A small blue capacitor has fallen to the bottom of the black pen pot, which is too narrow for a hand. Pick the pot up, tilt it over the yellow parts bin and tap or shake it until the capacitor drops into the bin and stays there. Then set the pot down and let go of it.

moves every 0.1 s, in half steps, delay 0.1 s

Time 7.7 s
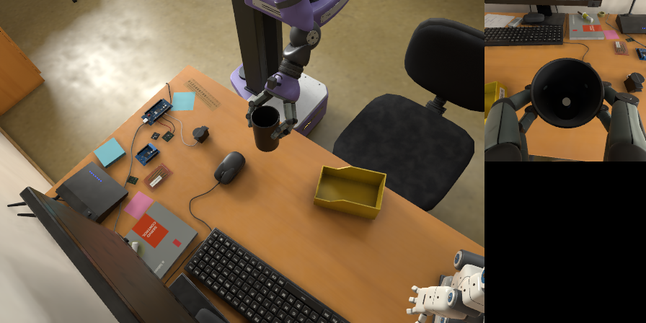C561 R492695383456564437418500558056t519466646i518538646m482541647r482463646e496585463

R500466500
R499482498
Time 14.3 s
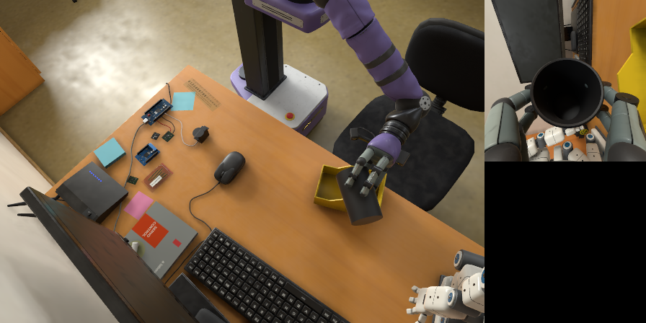C561 R542690330440517422502598520056t519466646i518538646m482541647r482463646e534629428

R500498500549486564500
R500498500548486562500e519488505
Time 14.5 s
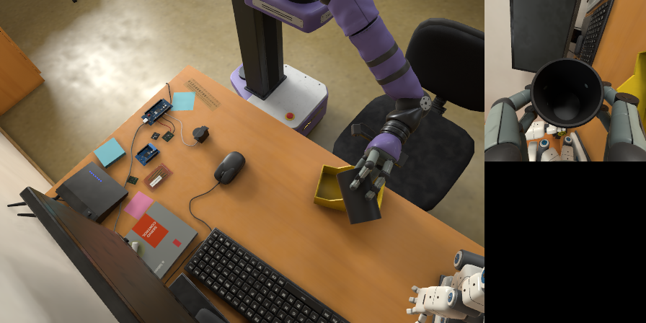C561 R542690330440517422477590537056t519466646i518538646m482541647r482463646e537627429

R500500500543488556500
R497500502539488549500
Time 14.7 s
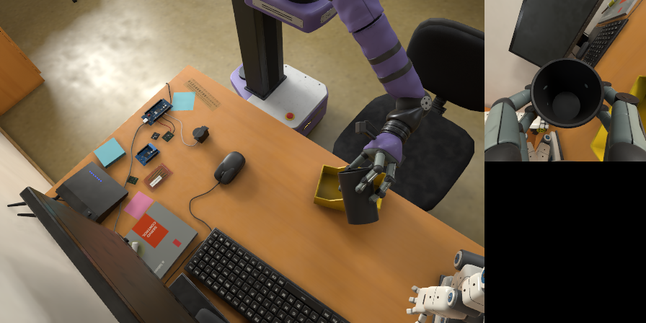C561 R542690330440517422456575550056t519466646i518538646m482541647r482463646e539627430

R492498511533490539500e501480506
R481498520529492527500t500522495i501463488m501462489r501537488e485474506
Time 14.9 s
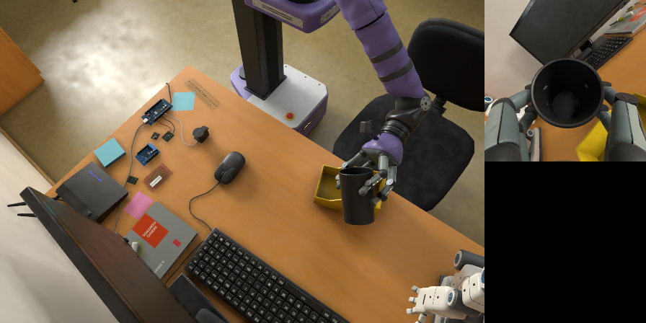C561 R541690331441518422443560557056t519466646i518538646m482541647r482463646e539625430

R462498535530492520500e467452514
R450494553533492514500e458432523
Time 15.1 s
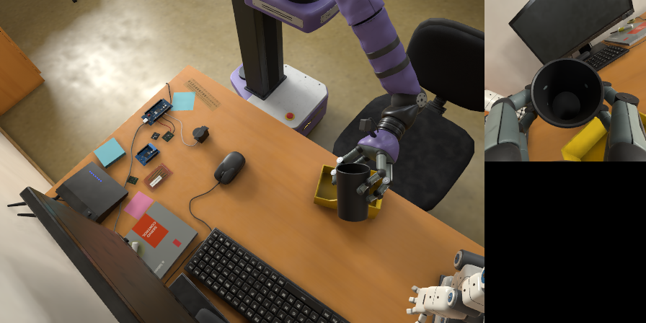C561 R538690335442522422437548561056t519466646i518538646m482541646r482463646e536620432

R436494566535492510500e447422532
R426496573536490507500e440420540
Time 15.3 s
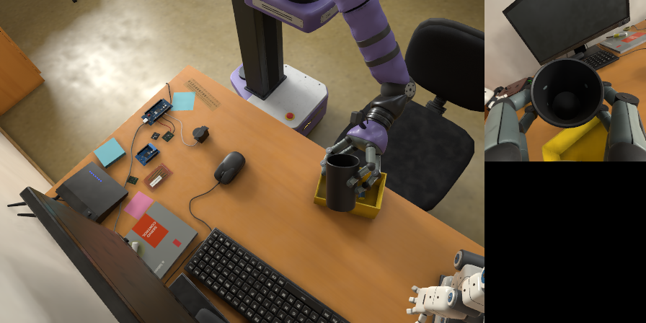C561 R529690344444532424432534565056t519466646i518538646m482541646r482463646e530611435

R424496577535490506500e440420549
R425494579536488503500e446424555
